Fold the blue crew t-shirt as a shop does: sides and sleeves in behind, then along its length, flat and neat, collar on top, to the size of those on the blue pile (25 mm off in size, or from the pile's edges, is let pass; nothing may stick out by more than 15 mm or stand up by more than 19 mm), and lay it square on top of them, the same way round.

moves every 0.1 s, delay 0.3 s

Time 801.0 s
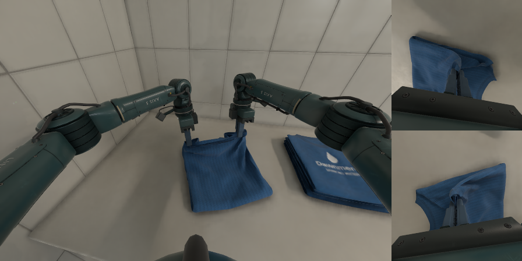C536 R546593369505599485521484404004e575540310 L491593357512598486479516597005e432545312 E500536

R501486496500500499500 L501486496
R501485495 L501484495501499499500
R501483495 L501483494
R501482493501500500500 L501482493
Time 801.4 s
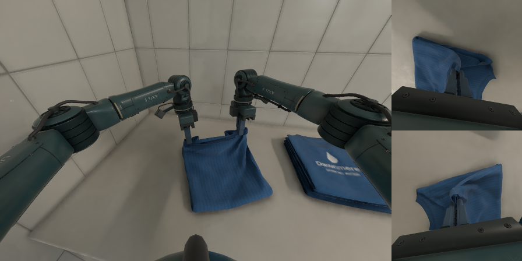C536 R546588368506599485521484404004e577538310 L492589356512598487479516597005e432543312 E500536

R502482492 L502482493
R503482492 L502483492501500500500
R502482492500500500500 L502483491
R502483491501500500500 L502483490501500500500
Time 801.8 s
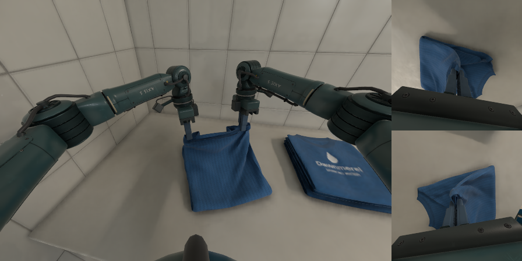C536 R547581365506599486521485403004e581534308 L492581353513598488479515597005e430540311 E500536

R502484489502500500500e513488493 L502483490501500500500
R503484489502500500500e513484492 L502484489502500501500
R503485489502500500500e512486492 L502485489502500501500
R502487489 L502487489502500500500
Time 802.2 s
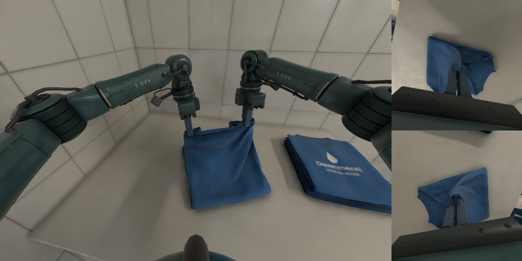C536 R547573361506599488521487403004e585530306 L493573349513599490479512597005e428536311 E500536

R502488490502500501500 L502489490502500500500
R502490491 L502490491502500501500
R502491492502500500500 L502491492502500501500
R501495495501500500500 L501495495
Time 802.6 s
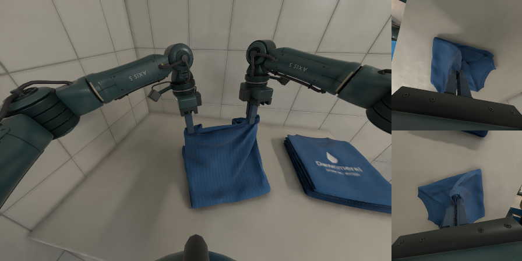C536 R548567356505600492521491403004e590526303 L494568344512599494479509597005e426533310 E500536

L500498498
hold
R500500500
hold
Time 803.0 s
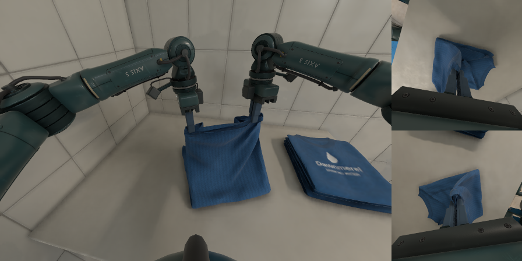C536 R549565354505600493521493403004e593525301 L495565342511599496478507597005e425531310 E500536

hold
hold
hold
hold
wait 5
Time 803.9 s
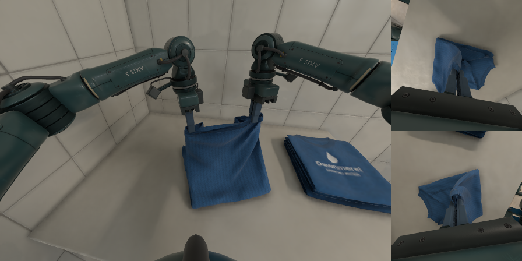C536 R549565354505600493521492403004e593525301 L495565342511599496479507597005e425531310 E500536

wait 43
R500504502499500500500 L499504502
R499508505498500500500 L499508505498500499500
R498510507498500499500 L499511508497500499500
R498511507498500499500 L499511508498501499500
R498512508498501499500 L498512508498501500500
R498513509498501500500 L498513509498500500500
R498514510498500500500 L498514510498500500500
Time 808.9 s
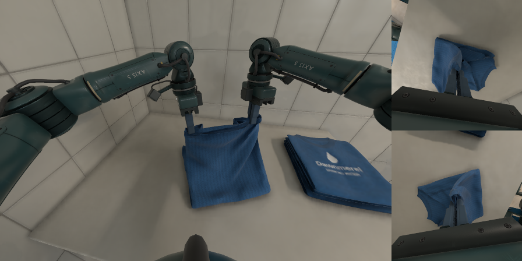C536 R548568356506599491521490403004e590527303 L494569344512599493479510597005e426534310 E500536

R498515510 L498515510498500499500
R498516510499500499500 L498516510
R498516511 L497516511
R497516512 L497516512
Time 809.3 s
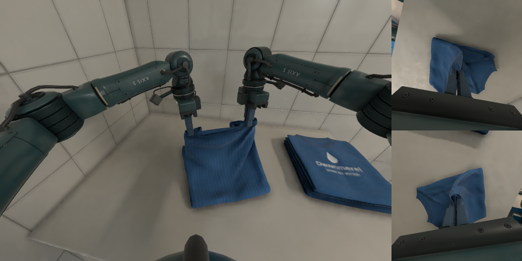C536 R548574360506599487520487403004e585530306 L493575348513599490479513597005e428537311 E500536

R497517513 L497517513500500501500
R497518513501500501500 L498518513
R497518513 L498518513
R498518513 L497518513501500501500
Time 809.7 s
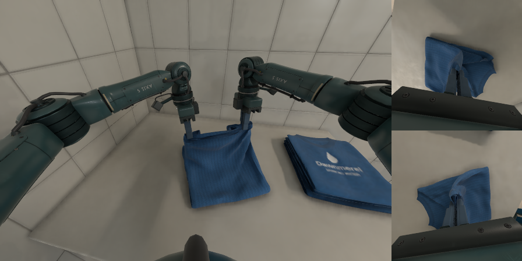C536 R546582365506599487520486403004e580533308 L492582354513599489479514597005e430540311 E500536

R497518513501500501500 L497518513
R497518513 L498518512501500501500
R497518513501500501500 L497518513501500501500
R497518512502499501500 L497518513502501501500
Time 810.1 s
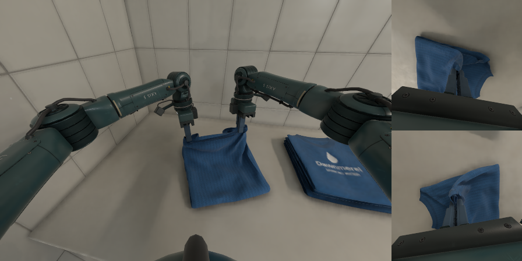C536 R545590371505599487520487403004e574537310 L491590359512599489479513597005e433544312 E500536

R497517513503500501500 L497517512503500501500
R497516512503500501500 L498517512503500501500
R497516512504500501500 L498517512504500501500
R498516512505500501500 L498516511505500501500
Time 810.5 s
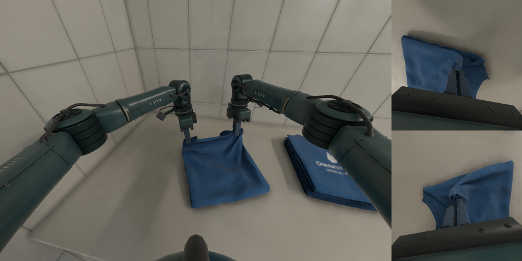C536 R544598376503599490521489403004e567542312 L490598365510599491480511597005e437547312 E500536

R498515511505500501500 L498515511505500501500
R497514510505500501500 L498514510504500501500
R498514510505500501500 L498513509505500502500
R498512510505500502500 L498512509505500501500
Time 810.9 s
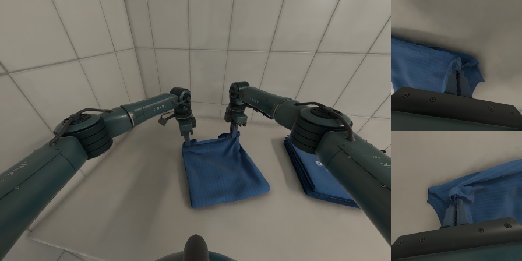C536 R543605382502600496521495402004e562545312 L489605370509600497479504598005e439549312 E500536

R498511508504500502500 L498511508505500501500
R498510507504500501500 L498511507504500501500
R499508507504500501500 L499509506503500501500
R499505504 L500505504
